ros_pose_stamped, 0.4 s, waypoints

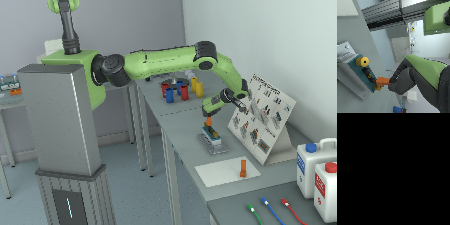R 397 -422 143, 59 39 -70, -55 84 0, 4, tips 15 33 124, 16 59 126, 7 45 63, -10 43 56. Base. Camera -1420 -999 979, 85 36 -39, 35 -93 -10
pose: {position: {x: 0.3973, y: -0.4217, z: 0.1428}, orientation: {x: -0.263, y: 0.885, z: 0.111, w: 0.369}}
gripper: {position: 0.0043}
thumb: {thumb_x: 0.0155, thumb_y: 0.0325, thumb_z: 0.1241}
index: {index_x: 0.0157, index_y: 0.0586, index_z: 0.1257}
middle: {middle_x: 0.0067, middle_y: 0.0450, middle_z: 0.0627}
ring: {ring_x: -0.0100, ring_y: 0.0428, ring_z: 0.0556}
base: {forward: 0.0000, left: 0.0000, turn_left: 0.000}

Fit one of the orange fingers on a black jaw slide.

pose: {position: {x: 0.3976, y: -0.4225, z: 0.1363}, orientation: {x: -0.263, y: 0.884, z: 0.111, w: 0.369}}
gripper: {position: 0.0000}
thumb: {thumb_x: 0.0165, thumb_y: 0.0461, thumb_z: 0.1196}
index: {index_x: 0.0178, index_y: 0.0452, index_z: 0.1216}
middle: {middle_x: 0.0066, middle_y: 0.0450, middle_z: 0.0626}
ring: {ring_x: -0.0099, ring_y: 0.0429, ring_z: 0.0555}
